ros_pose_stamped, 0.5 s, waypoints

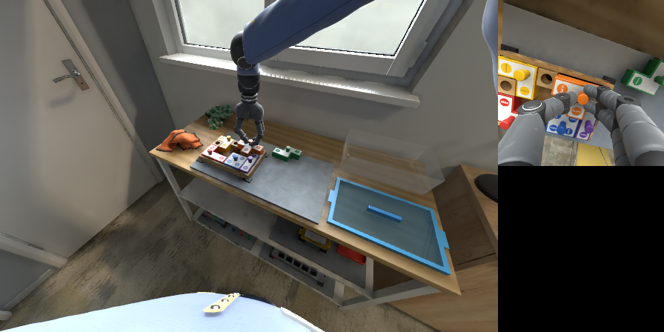R 717 164 96, -2 -2 -100, -1 -100 2, 8, tips 0 -16 176, 15 13 178, -15 15 178. Camera 135 19 544, 68 17 -71, 25 -97 0
pose: {position: {x: 0.7169, y: 0.1641, z: 0.0961}, orientation: {x: 1.000, y: -0.005, z: -0.007, w: 0.009}}
gripper: {position: 0.0078}
thumb: {thumb_x: 0.0000, thumb_y: -0.0163, thumb_z: 0.1762}
index: {index_x: 0.0152, index_y: 0.0135, index_z: 0.1777}
middle: {middle_x: -0.0152, middle_y: 0.0146, middle_z: 0.1780}

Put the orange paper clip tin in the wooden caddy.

pose: {position: {x: 0.7176, y: 0.1632, z: 0.0834}, orientation: {x: 1.000, y: -0.005, z: -0.008, w: 0.009}}
gripper: {position: 0.0000}
thumb: {thumb_x: 0.0000, thumb_y: -0.0056, thumb_z: 0.1721}
index: {index_x: 0.0152, index_y: 0.0062, index_z: 0.1752}
middle: {middle_x: -0.0152, middle_y: 0.0051, middle_z: 0.1741}
